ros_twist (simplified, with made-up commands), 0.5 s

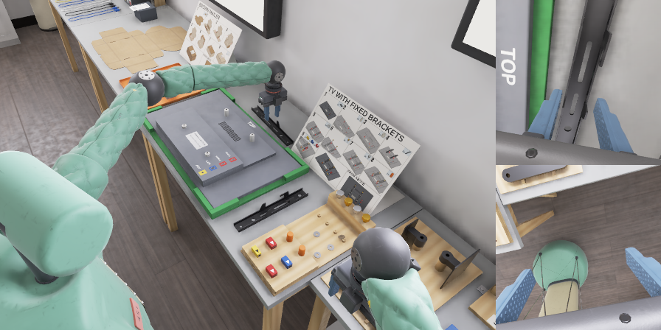R 519 -294 290, 0 0 -100, 0 -100 0, 110. L 956 587 47, 0 0 -100, 100 -6 0, 40. Camera 161 -462 1019, 39 61 -69, 84 -54 0

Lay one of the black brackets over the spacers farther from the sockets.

right_twist: {linear: {x: 0.001, y: 0.001, z: 0.000}, angular: {x: 0.00, y: 0.00, z: 0.00}}
right_gripper: {position: 0.110}
left_twist: {linear: {x: -0.002, y: 0.005, z: -0.002}, angular: {x: 0.00, y: 0.00, z: 0.00}}
left_gripper: {position: 0.040}
